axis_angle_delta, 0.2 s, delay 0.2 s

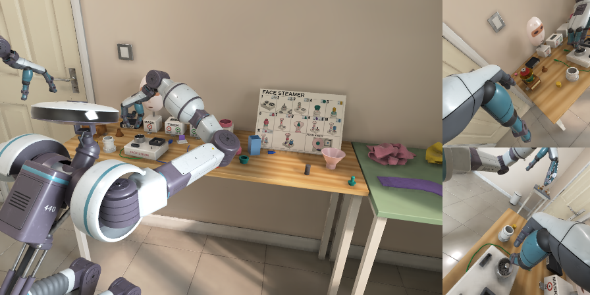R 635 191 135, -4 6 -100, -35 94 7, 8, tips 21 38 153, 24 79 154, 9 54 92. L 447 556 275, 0 0 -100, -100 0 0, 119, tips 21 14 152, 30 -130 154, 6 -130 154. Base. Camera -417 -834 722, 79 41 -44, 47 -88 3

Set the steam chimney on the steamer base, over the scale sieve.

right position: 0.0 0.0 0.0; gripper: 6.5; thumb: 0.0 -3.7 0.2; index: 0.5 3.7 0.2; middle: -0.2 2.9 4.9
left position: 0.0 0.0 0.0
base: 0.0 0.0 0.0
